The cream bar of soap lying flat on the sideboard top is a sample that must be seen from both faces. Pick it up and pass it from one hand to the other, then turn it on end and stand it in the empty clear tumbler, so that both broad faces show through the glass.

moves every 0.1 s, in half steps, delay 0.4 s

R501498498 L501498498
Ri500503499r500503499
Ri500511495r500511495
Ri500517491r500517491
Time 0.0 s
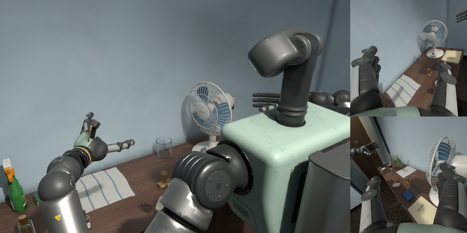C525 R583617524401508508509516598126t500425645i523574647m500574647r477574647e674658463 L446607450525507597589538475126t500576645i523426647m500426647r477426647e461650333

Ri500521487r500521487
Ri500517489r500517489
Ri500511492r500511492
Ri500507494r500507494
hold
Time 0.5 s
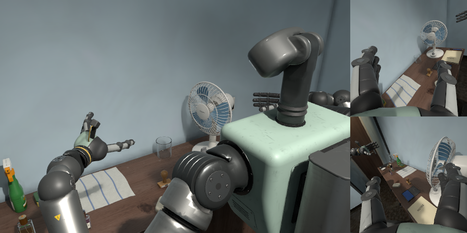C525 R583617524401508508509516598126t500425645i523586641m500574647r477586641e674658464 L446606450525507597589538475126t500576645i523426647m500426647r477426647e461650333

hold
Li500498499r500498499
Li500490495r500490495
Li500486493r500486493
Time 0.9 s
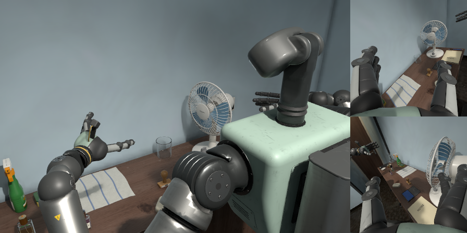C525 R583617524401508508509516598126t500424645i523600631m500574647r477600631e674658464 L446606450525507597589538475126t500576645i523426647m500426647r477426647e461650333

Li500480489r500480489
Li500485491r500485491
Li500487491r500487491
Li500491493r500491493
